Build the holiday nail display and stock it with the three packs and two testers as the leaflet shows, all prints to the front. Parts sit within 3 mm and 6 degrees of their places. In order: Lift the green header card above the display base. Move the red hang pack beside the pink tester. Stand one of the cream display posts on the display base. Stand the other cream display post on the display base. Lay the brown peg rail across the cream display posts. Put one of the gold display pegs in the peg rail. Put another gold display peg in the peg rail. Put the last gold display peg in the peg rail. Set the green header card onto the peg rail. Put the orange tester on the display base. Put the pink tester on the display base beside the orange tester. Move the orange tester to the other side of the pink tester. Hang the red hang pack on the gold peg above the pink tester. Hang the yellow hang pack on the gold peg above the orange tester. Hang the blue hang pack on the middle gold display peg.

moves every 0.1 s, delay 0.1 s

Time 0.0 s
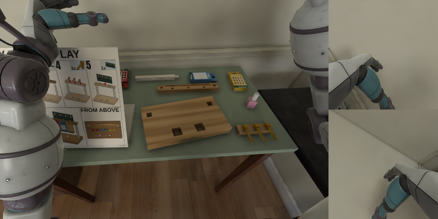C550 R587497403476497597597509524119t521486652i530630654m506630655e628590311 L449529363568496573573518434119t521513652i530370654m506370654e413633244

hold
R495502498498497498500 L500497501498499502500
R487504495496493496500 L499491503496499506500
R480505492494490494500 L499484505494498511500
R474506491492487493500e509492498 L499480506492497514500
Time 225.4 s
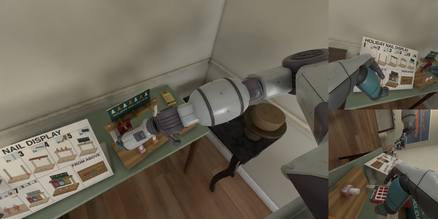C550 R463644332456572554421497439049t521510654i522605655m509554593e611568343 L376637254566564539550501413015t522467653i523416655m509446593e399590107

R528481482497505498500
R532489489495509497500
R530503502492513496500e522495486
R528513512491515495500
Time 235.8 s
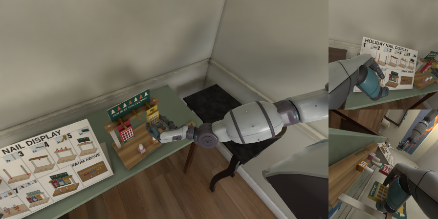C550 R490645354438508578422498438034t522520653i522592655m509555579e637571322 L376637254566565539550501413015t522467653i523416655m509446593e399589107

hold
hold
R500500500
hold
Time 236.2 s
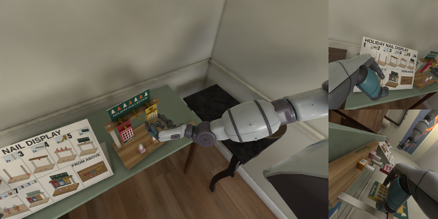C550 R489645355438508578422498438034t522520653i522592655m509555579e635572324 L376637254566564539550501413015t522467653i523416655m509446593e399589107

hold
R500502501t502512499i501489499
R500504501500501500500t502510499i501490499
R501504500t501508499i500491499
R501503500t500507499i500492499
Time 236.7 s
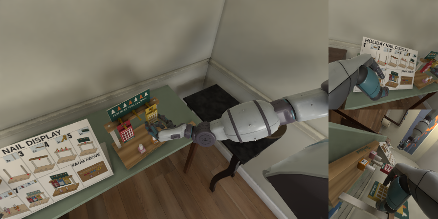C550 R489646356438508578421498438034t523520653i522592655m509555579e635572324 L376637254566564539550501413015t522467653i523416655m509446593e399590107

R500502500i501493499
Rt500507499m500500501
Rt501506500
Ri501494499m500500502
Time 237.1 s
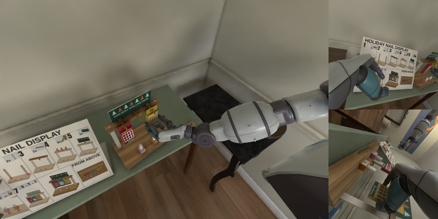C550 R489647356439508579421498439034t522519653i522592655m509555579e635573324 L376637254566564539550501413015t522467653i523416655m509446593e399590107

hold
Rm500500502
Rt500506499
hold
hold
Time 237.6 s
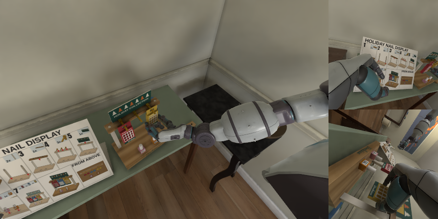C550 R489647356439508579421498439035t522519654i522592655m509555582e635573324 L376637254566564539550501413015t522467653i523416655m509446593e399590107

R501500498498500498500
R502499496497499497500
R502500496497499497500
R501501497498500498500
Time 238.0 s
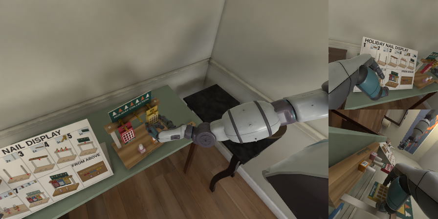C550 R490647355439511578421499438035t522518653i522592655m509555582e636572323 L376637254566564539550501413015t522467653i523416655m509446593e399590107

hold
R500501499499500499500
hold
hold
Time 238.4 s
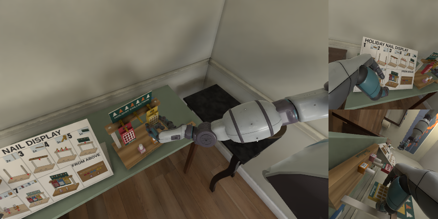C550 R490648354439514578421499438035t521518653i522592655m509555582e636571323 L376637254566564539550501413015t522467653i523416655m509446593e399590107

hold
R501500499499499499500
R502500497498499498500
R502500497498499498500
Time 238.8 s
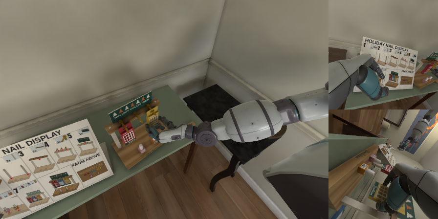C550 R490648353438516577422499438035t521519653i522592655m509555582e636571323 L376637254566564539550501413015t522467653i523416655m509446593e399590107

R501502498
R500502499499500499500t502506500i500495500m500499501
R500501500
hold
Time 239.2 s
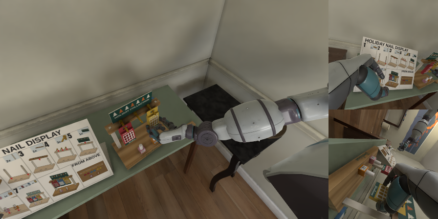C550 R490648353438519577422499437034t521519653i522592655m509555582e637570322 L376637254566564539550501413015t522467653i523416655m509446593e399590107

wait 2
Rt501504500i500495499
Rt500501500i500498500
Rt500499500i500501500
hold
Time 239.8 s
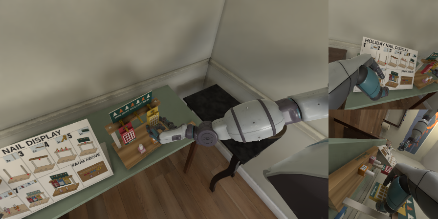C550 R491648353438519577422499437035t521518653i521593655m509554583e637570322 L376637254566564539550501413015t522467653i523416655m509446593e399590107

Rt500499500i500501500
Rt500499500i500501500
Rt500497500i499503500
Rt500494500i500508500m500500503
Rt500492500i500510500m500500506
Ri500508499m500500507
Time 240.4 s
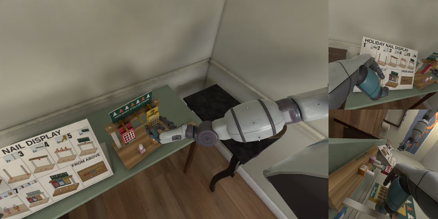C550 R491648353438519577422499437043t521513653i521600655m509554584e637570322 L376637254566564539550501413015t522467653i523416655m509446593e399590107

Rt500497500m500500506
Rt500501500m500500504
hold
hold
